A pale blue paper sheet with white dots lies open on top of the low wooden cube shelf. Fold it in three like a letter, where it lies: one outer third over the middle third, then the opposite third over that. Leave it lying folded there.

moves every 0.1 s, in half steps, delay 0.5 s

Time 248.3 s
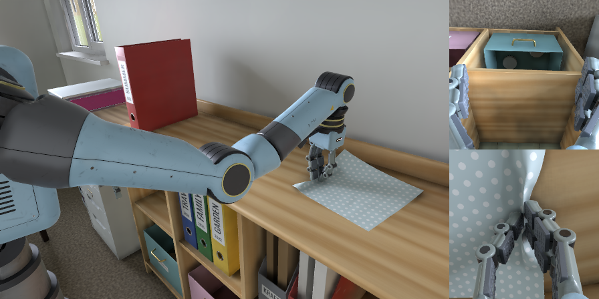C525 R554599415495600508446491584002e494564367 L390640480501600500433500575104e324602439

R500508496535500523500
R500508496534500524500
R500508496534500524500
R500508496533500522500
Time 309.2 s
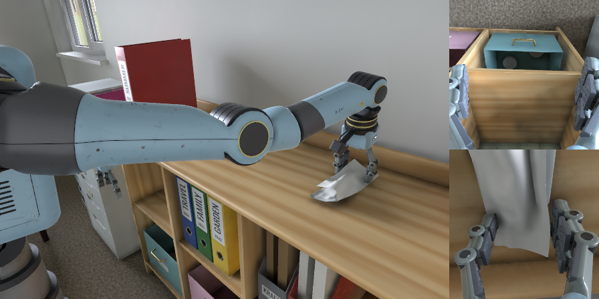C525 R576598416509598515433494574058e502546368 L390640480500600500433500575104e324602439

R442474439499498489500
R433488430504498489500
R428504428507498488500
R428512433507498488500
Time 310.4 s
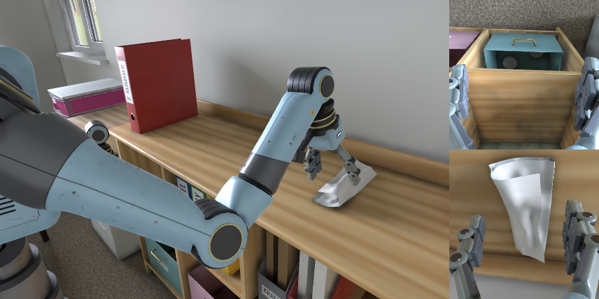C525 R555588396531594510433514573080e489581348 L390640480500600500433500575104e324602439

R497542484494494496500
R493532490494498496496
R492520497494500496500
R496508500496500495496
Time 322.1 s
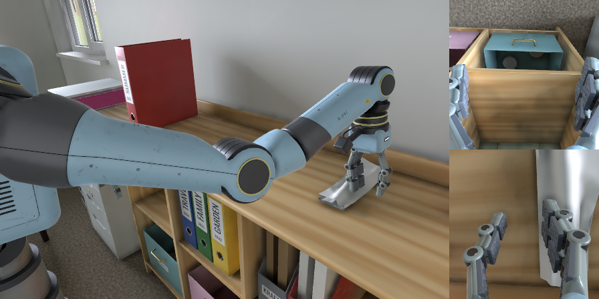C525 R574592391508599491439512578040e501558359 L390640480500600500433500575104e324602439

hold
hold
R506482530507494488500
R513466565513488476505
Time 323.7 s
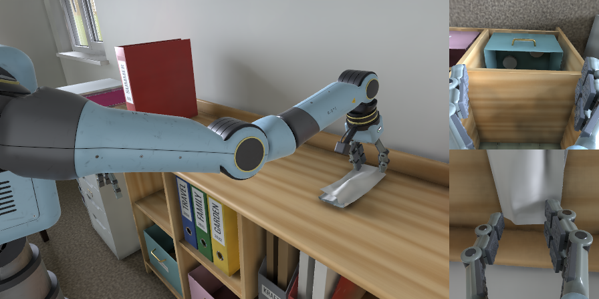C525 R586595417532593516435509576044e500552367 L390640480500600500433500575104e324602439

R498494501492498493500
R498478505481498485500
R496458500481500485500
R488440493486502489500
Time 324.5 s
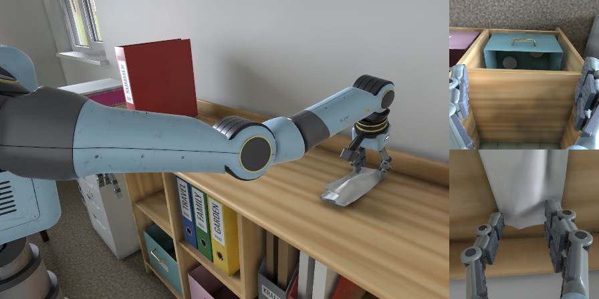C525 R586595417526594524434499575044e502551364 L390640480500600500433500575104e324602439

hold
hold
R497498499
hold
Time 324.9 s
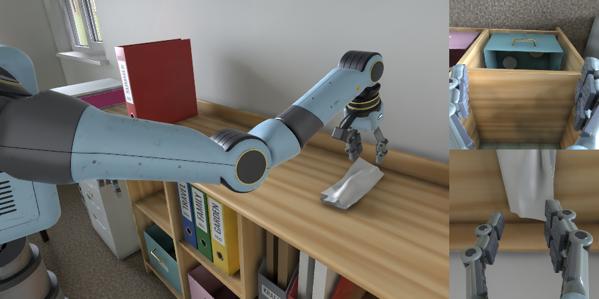C525 R579583411527595517435505576044e500556363 L390640480500600500433500575104e324602439

hold
R477478480505500496520
R454458460512500492540
R438448445513500489500
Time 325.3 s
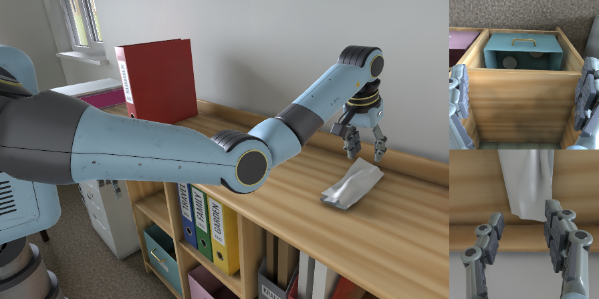C525 R578582410525595516435504576045e500556362 L390640480500600500433500575104e324602439

R436450446514498491540
R436450451514498491534
R442452453512498492500
R462470467507500497500
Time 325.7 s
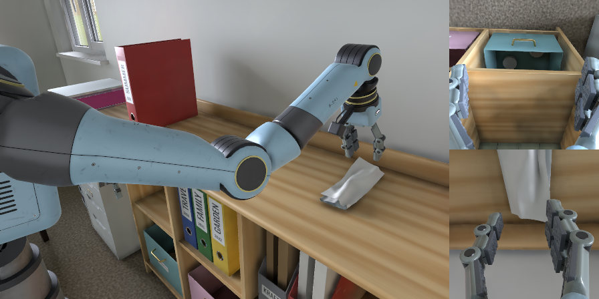C525 R576579408527595518435504576052e500558361 L390640480500600500433500575104e324602439

R484488485
R497500499501500502500
hold
hold
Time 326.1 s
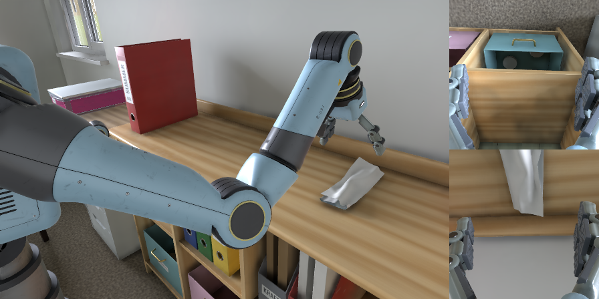C525 R563569398535590528435502576103e498570347 L390640480500600500433500575104e324602439

hold
hold
hold
hold
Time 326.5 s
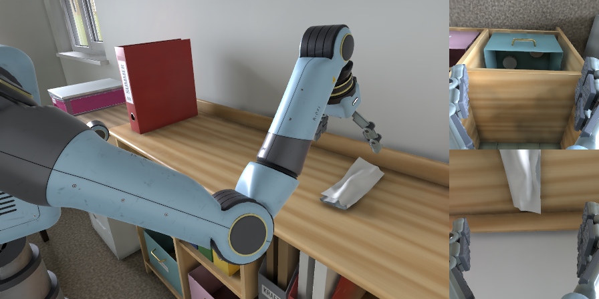C525 R560566395536589530435501576104e498572341 L390640480500600500433500575104e324602439

hold
hold
hold
hold
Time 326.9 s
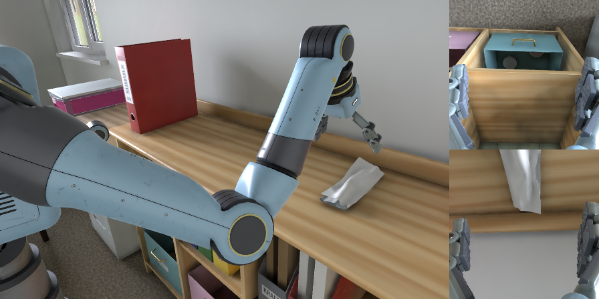C525 R560566395536589530435501576104e498572341 L390640480500600500433500575104e324602439

hold
hold
hold
hold
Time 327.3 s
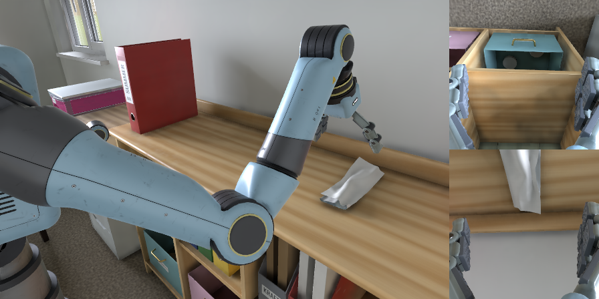C525 R560566395536589530435501576104e498572341 L390640480500600500433500575104e324602439

done
